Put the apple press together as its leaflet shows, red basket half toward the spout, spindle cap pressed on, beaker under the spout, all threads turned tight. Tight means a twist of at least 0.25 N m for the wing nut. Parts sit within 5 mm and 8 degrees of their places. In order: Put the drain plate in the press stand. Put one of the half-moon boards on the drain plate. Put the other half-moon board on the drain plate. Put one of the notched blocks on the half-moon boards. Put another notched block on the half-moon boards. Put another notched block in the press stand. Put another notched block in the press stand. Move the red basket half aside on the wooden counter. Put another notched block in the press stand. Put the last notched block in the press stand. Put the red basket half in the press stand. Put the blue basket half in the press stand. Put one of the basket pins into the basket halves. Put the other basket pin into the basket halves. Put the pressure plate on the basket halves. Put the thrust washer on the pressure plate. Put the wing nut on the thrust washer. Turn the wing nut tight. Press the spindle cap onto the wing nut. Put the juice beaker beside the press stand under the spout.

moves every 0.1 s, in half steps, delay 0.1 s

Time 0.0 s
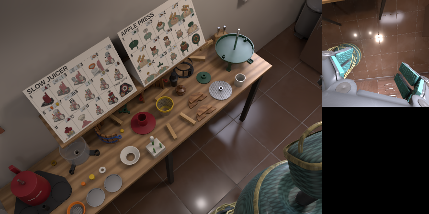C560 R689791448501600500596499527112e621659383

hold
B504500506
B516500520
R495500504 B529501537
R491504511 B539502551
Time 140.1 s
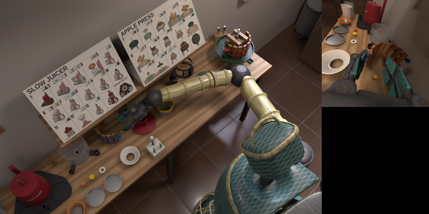C560 R433853430424555465459500591052e592828487

hold
R501500502
hold
hold
hold
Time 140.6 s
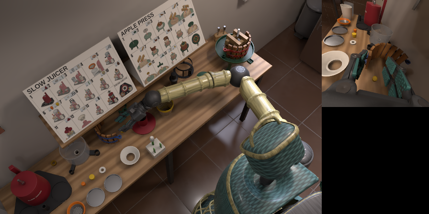C560 R433853430424555465459500591052e592828487

R502502501
hold
hold
hold
R485504481500496500476
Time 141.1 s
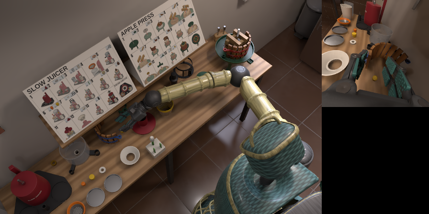C560 R433853431424555465459500591052e593828487

R470508465500490500500
R459512455500490500500e449514479
R458512460500492500500e452518478
R467512470500494500500e457510481
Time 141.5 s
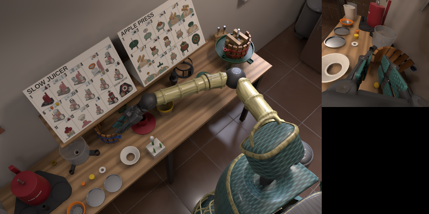C560 R426855423426555461453500588028e583831483

R474510482e469506486
R487508489
hold
hold
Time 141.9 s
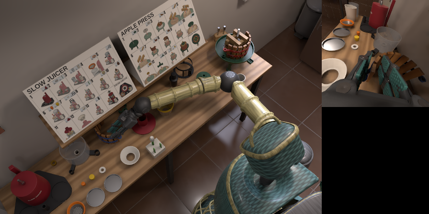C560 R422857420427555459451500587028e579832481

hold
R500500500500500500472
hold
hold
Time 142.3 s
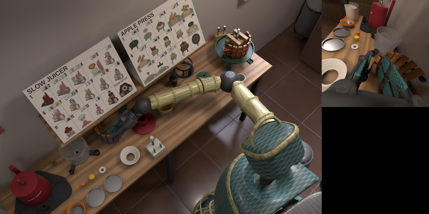C560 R422857420427555459451500587016e579832481

hold
hold
hold
R513482503500504500500
R531464508500510500500
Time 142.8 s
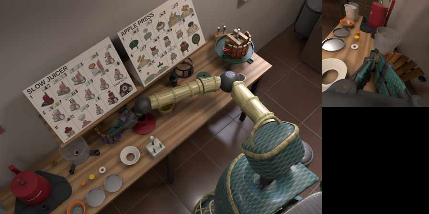C560 R422857420427554460452500588009e580831482

R553446519502520501500e554454529
R572440530502528501500e571458532
R582438535501530502500e584464533
R585440537498530501500e582476527
